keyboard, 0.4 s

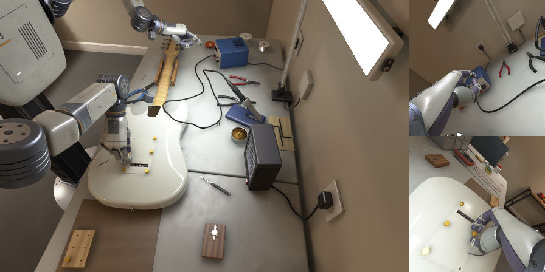R -253 637 419, 0 100 0, -3 0 -100, 16, tips 13 31 124, 24 62 126, 6 63 125, -10 40 62, -21 39 56. L -79 579 938, 36 93 9, -90 37 -22, 0, tips 33 -78 94, 29 -110 121, 5 -40 64, -10 -37 59, -22 -37 54. Base. Camera 716, 0 79 61, 100 0 0

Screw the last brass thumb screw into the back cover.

R> a3 r31 s8 q6 thumb 1 0 0 ring 0 0 1 little 0 0 1
